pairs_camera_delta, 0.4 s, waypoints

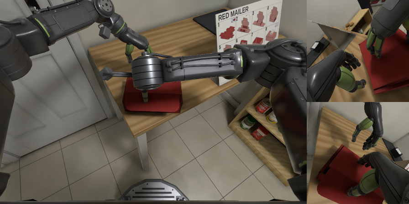R -25 -49 543, 0 52 85, 4 -85 52, 83, tips 15 0 126, 21 96 126, 4 100 125, -13 99 122, -28 98 106. L -56 -158 605, 1 64 77, -100 6 -4, 40, tips 15 -20 124, 21 -75 125, 4 -75 125, -13 -75 122, -27 -77 110. Base. Head 0 54. Camera 1329, 0 -58 -81

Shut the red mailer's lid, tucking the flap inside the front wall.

R: position x=+0 y=+0 z=+1 rotation rx=-0.2 ry=+0.1 rz=+0.0 grip=+6 thumb thumb_x=+0 thumb_y=-6 thumb_z=-2 index index_x=+0 index_y=+2 index_z=-1 middle middle_x=+0 middle_y=-1 middle_z=+0 ring ring_x=+0 ring_y=+0 ring_z=+0 little little_x=+0 little_y=+1 little_z=-1 | L: position x=+0 y=+1 z=+1 rotation rx=-0.3 ry=-0.3 rz=-0.2 grip=-1 thumb thumb_x=+0 thumb_y=+1 thumb_z=+0 index index_x=+0 index_y=+2 index_z=+0 middle middle_x=+0 middle_y=+1 middle_z=+0 little little_x=+0 little_y=+0 little_z=+0 | base forward=+0 left=-1 turn_left=+0.0 | head pan=+0.2 tilt=+0.0
